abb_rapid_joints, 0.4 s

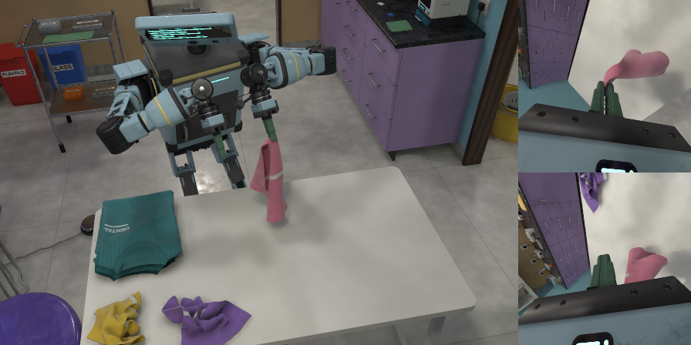R joints 115 28 -70 109 67 -103 164, 522 -101 1188, 58 0 -82, -82 0 -58, 0. L joints 125 27 -83 108 74 -94 -10, 519 78 1185, 57 1 -82, -82 0 -57, 4. Torso joints 468. Base. Camera 1710 -495 2172, -70 30 -65, 43 90 -5
T_ROB_R: MoveAbsJ [114.7,28.0,-70.3,109.2,67.1,-102.8,164.3], vmax, fine, tool0;
T_ROB_R: g_MoveTo 0.0;
T_ROB_L: MoveAbsJ [124.8,26.6,-82.7,107.8,73.8,-94.3,-10.3], vmax, fine, tool0;
T_ROB_L: g_MoveTo 4.2;
Set_torso [467.8];
Set_base [0.0,0.0,0.0];

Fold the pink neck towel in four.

T_ROB_R: MoveAbsJ [114.7,27.9,-70.3,109.2,67.1,-102.9,164.3], vmax, fine, tool0;
T_ROB_L: MoveAbsJ [124.8,26.7,-82.7,107.9,73.7,-94.2,-10.4], vmax, fine, tool0;
T_ROB_L: g_MoveTo 0.0;
Set_base [-3.5,56.8,-2.5];
